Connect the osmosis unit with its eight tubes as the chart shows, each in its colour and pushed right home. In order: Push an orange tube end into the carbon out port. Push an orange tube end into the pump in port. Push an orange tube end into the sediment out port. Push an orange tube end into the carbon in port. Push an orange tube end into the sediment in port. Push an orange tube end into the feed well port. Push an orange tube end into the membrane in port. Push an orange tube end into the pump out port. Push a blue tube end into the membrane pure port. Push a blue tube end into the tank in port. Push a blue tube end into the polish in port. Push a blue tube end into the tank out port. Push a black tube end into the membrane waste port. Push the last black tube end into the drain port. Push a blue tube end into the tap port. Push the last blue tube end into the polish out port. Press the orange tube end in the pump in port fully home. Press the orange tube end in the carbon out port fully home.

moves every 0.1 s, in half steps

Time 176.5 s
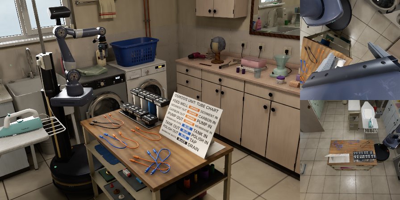C522 R394638847500600499516501599110e321571809

R500502500500500500460
R503504488500502498460
R505510470500506494460
R513518440501512484460
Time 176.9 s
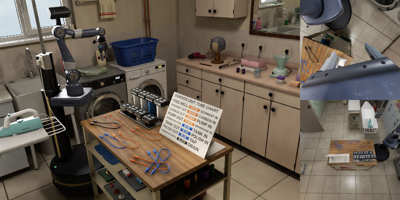C522 R395640843504600499519500598087e319571808

R522526409501518476460
R527530385501524472460
R527532379499526470460
R527534377499526468464
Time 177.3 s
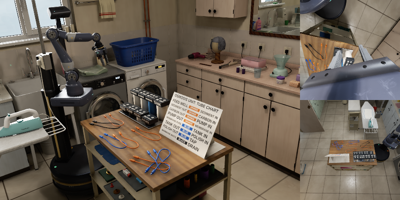C522 R401646818524597498535493593051e306574809

R527536371499528466500
R527534371499528468500
R530534369499526468500
R529534373497526468500
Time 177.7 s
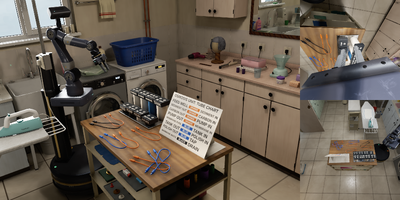C522 R407654791546589492550482585029e304574820

R527534379497526468500
R520528399499522474500
R511520428499516484500
R506512460498510490500
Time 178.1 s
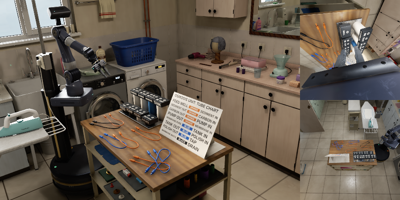C522 R410658773558580485558473577029e314572823

R503506484498504496500
hold
hold
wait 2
R502502500
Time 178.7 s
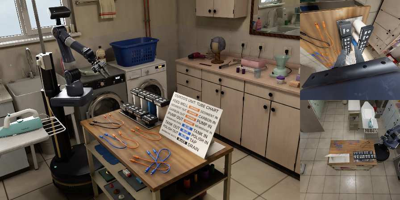C522 R410659772558580484558473577029e315572823

R502504500
hold
hold
R500504498
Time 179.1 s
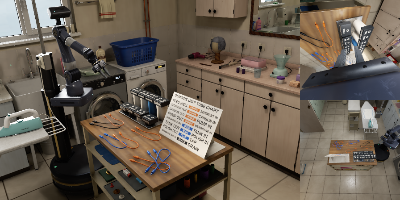C522 R411659772558580484558473577029e315572822

R501508488506502506500
R501518472511502514500
R504538450521504525500
R505556436530508537500
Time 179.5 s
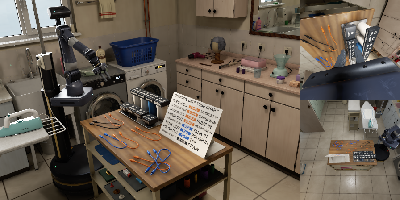C522 R411665764545589493564473572029e325571816

R503576438536508544500
R502590450538508544500
R502600458538510546500
R502604464536510546500
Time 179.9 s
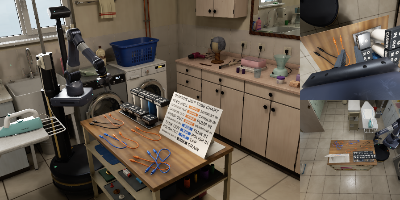C522 R411684753513597519578478559029e351576792

R499606470536510546500
R499606474538508546500
R501604474538508544500
R501606476536508544500
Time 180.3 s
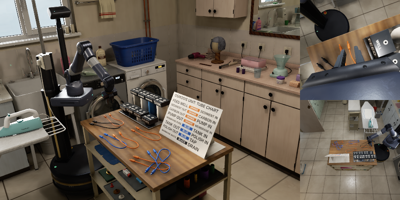C522 R412706747483587546587491549029e375597768

R499600484530508537500
R499590488523506529500
R498566494513504517500
R498536498506502506500
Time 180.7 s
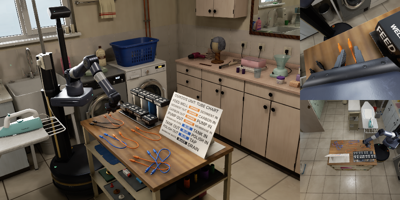C522 R412723744470574560589500545029e386622754

R498518500
hold
hold
hold
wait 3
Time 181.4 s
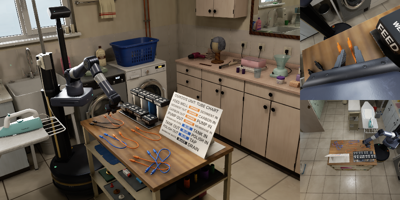C522 R411724744470574560590500545029e387624754

R500500500
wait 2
R498502500
R498502502
R496508508502498500500
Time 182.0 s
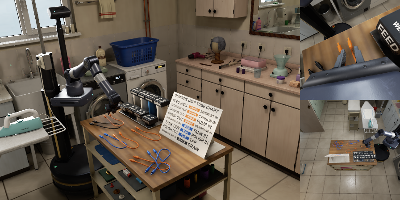C522 R411724744470574560589500545029e386623754

R491514516504498500500
R489520526506496502500
R487524527506496502500
R489526524504498502500
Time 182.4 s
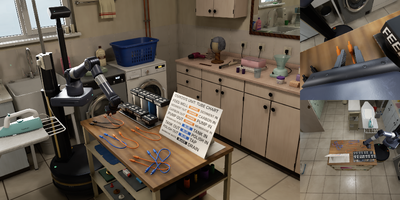C522 R409728749467571562588500547029e388625754

R491522516
R496518510
R496514506
R498508504
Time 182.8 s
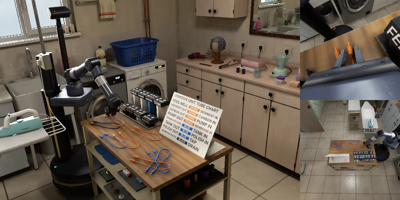C522 R408731751467571562588500547028e389626754

R498506504500500500472
hold
hold
hold
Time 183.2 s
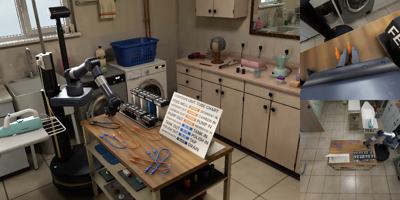C522 R408731751467571562588500547013e388626754

hold
hold
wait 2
R500498502500500496500
R502486502498498494500
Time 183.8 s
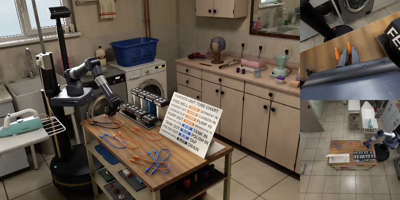C522 R408730752468571562588499547013e388626754

R502462498496494490500
R504442494493490484500
R507430486489486478500
R509424478489482474500
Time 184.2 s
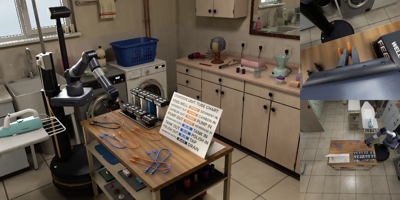C522 R409717749473579554583490555013e384614759

R511422468487480469500
R514424463487480469500
R516426461487480467500
R514426459485480467500
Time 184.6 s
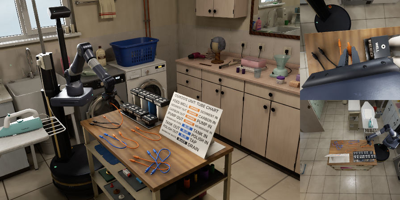C522 R412700741486589543569477569013e375600765

R512426456485480467500
R514428457485480467500
R514426455485480467500
R514428455487482467500
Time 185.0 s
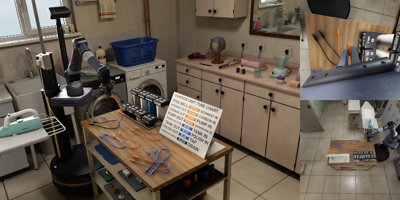C522 R415683731503595532551471581013e366591770

R514424455485480465500
R512424458485480465500
R510422460485480465500
R508422462485480465500
